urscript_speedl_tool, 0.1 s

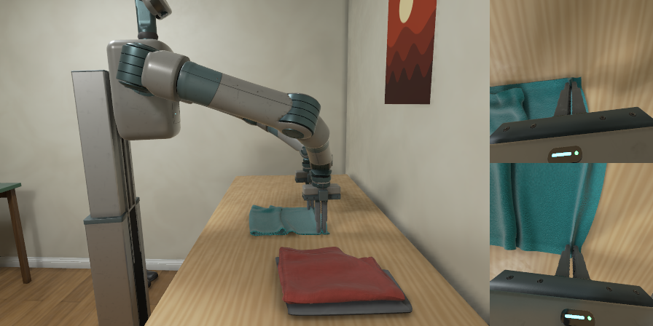R 261 461 1086, 0 100 1, 100 0 -3, 7. L 275 461 1339, 0 100 0, 100 0 -4, 5. Base. Camera 1276, -1 18 98, 100 4 0

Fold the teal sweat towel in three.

speedl(in_tool([0.000, 0.000, 0.000, 0.00, 0.00, 0.00]), a=5) # right
rq_move(239) # right
speedl(in_tool([0.000, 0.000, 0.000, 0.00, 0.00, 0.00]), a=5) # left
rq_move(247) # left
set_base([0.000, 0.000, 0.00])
